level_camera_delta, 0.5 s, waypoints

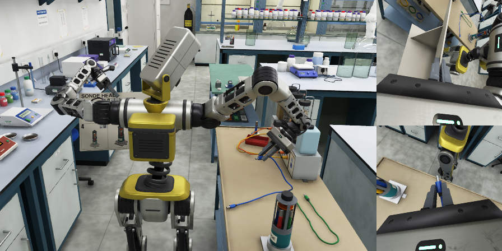R 323 617 1166, -70 71 -12, -44 -29 85, 14. L -369 508 1618, 69 67 -28, 12 -48 -87, 3. Base. Camera 886, 1 38 92, 100 -2 0

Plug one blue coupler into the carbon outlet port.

R553421549529433498487 L500499500499500500497 B500500500
